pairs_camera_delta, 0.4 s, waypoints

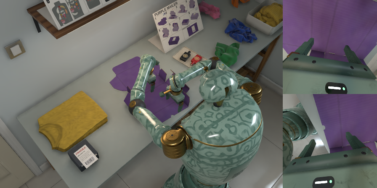R 191 58 1624, 1 60 80, -57 -65 50, 100. L 36 -59 1712, -1 60 80, 56 66 -49, 100. Base. Camera 1422, 0 -60 -80

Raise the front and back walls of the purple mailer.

R: position x=-1 y=+6 z=+15 rotation rx=+0.9 ry=+0.0 rz=+0.8 grip=-10 | L: position x=+3 y=+8 z=+13 rotation rx=+0.8 ry=-0.2 rz=+0.4 grip=-10 | base forward=+0 left=+0 turn_left=+0.0
